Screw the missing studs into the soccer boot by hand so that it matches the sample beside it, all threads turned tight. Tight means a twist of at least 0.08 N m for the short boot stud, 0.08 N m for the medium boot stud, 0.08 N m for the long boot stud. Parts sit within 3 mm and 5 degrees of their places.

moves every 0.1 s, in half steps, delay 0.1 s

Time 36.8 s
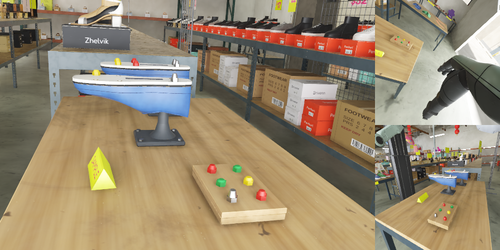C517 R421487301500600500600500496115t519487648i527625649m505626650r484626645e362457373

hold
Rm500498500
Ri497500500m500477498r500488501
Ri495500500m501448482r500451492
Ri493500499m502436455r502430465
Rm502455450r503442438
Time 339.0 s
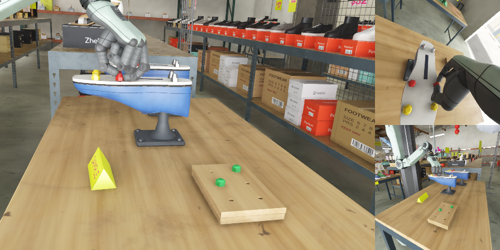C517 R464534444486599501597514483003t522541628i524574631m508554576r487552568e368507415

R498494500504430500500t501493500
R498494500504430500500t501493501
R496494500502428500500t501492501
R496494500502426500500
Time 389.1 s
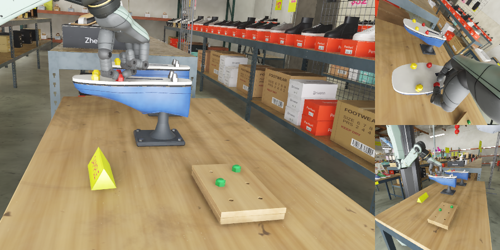C517 R465534445500600500554500584007t522538628i524576630m508552587r487549578e372507414

R498510500500502500500t500499500
Ri500495500
R500506500500504500500t501501499i501496498m500500499
R500504500t502509496i502492496m500500497r500500497
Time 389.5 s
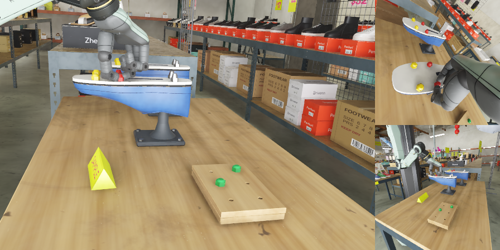C517 R465535445500600500555500584004t522539628i524571631m508552590r487549579e371507414

R498504498500524500500t502515493i503488493m501500496
R498502498500554500500t502515493i502487493m501500496r500500496
R496502498500566500500t502516493i502486493m500500496r500500497
R496502498500566500500m500500496r500500497
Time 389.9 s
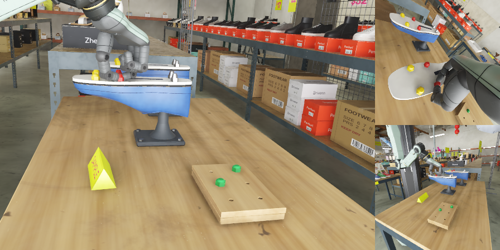C517 R465536444500600500571500570002t522540628i525570630m508552585r487549576e366507414

R498502498500552500500m500500496r500500497
R498504500500526500500m500500496r500501497
R498504502500510500500
Rm500500497r500501497
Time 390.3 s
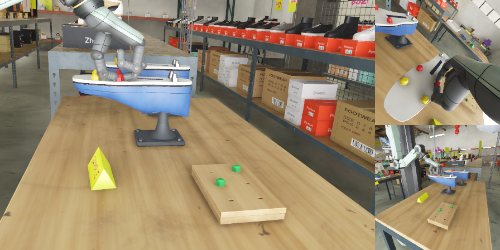C517 R465535444500600500592500540002t522541628i527570630m508553580r487549572e359507413

R498504502500504500500
Rm500501497r500501497
hold
hold
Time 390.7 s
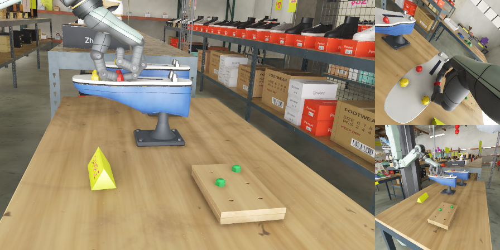C517 R465535444500600500593499537002t522541628i527570630m508553577r487550569e358507413

R498498502500498502500t501508497i500493497
R498492502500494502500t500501500i500499500m500499501r500500501
R500492502500474500500t500499500i500500499
R502494502500452500500t500498500i500501499
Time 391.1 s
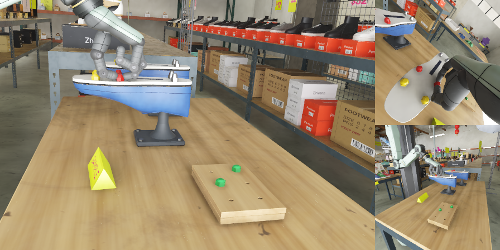C517 R464535444500600500592500539002t522541628i526571631m508553576r487551568e359507413

R502498502500440500500
R502500500500436500500t500498500i500502500
R502500500500430500500t500498500i499504500m500500504r500499503
R502500502500426502500i498504500m500500507r500499506
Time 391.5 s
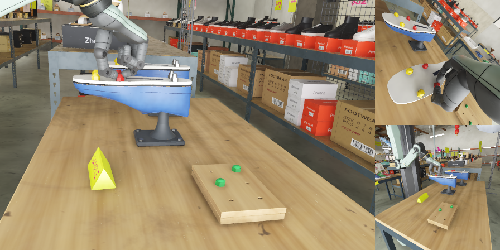C517 R465534444500600500568500574004t522539628i526572630m508553577r487551569e367507414

R500500502500422502500m500499508r500499507
R500498502500422502500t501499500m500500507r500499506
R502498502500450502500i499500500m500500506r500499505
R502500502500480502500
